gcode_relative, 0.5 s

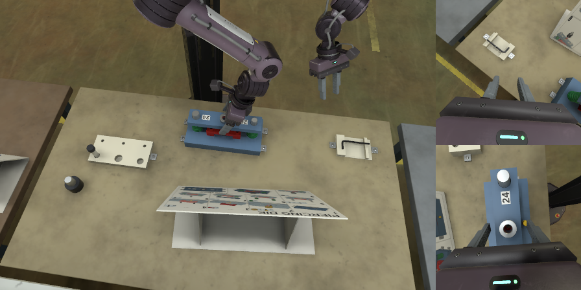R 402 -59 98, -15 -31 -94, -91 42 0, 80. L 434 281 153, 50 7 -86, 15 -99 0, 40. Base. Camera 888 -227 902, -45 13 -89, 29 96 -1

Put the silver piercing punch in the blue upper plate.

T1 G91 G1 X4.8 Y-3.5 Z44.9 A-0.7 B0.2 C8.4 S53.9
